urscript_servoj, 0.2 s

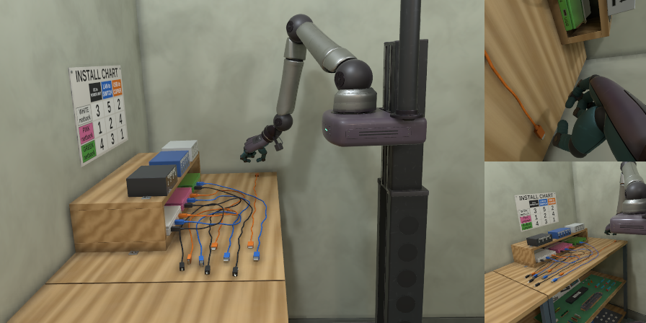R joints 62 60 8 110 -26 -37 -52, 395 -390 75, 6 -56 -82, 99 11 0, 11, tips 18 28 107, 18 66 108, 7 43 74, -10 40 66, -22 39 59. Torso joints 848. Base. Camera 341 1432 496, 5 -97 -22, -100 -4 -5
servoj([1.0892, 1.0511, 0.1470, 1.9198, -0.4534, -0.6384, -0.9052])
rq_move(226)
set_thumb([0.018, 0.028, 0.107])
set_index([0.018, 0.066, 0.108])
set_middle([0.007, 0.043, 0.074])
set_ring([-0.010, 0.040, 0.066])
set_little([-0.022, 0.039, 0.059])
set_torso([0.848])
set_base([0.000, 0.000, 0.0000])

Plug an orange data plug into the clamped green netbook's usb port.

servoj([1.0557, 1.1106, 0.1082, 1.8485, -0.2641, -0.6509, -0.9244])
set_thumb([0.017, 0.029, 0.107])
set_index([0.018, 0.065, 0.108])
set_little([-0.021, 0.039, 0.059])
set_base([0.000, 0.000, 0.0004])
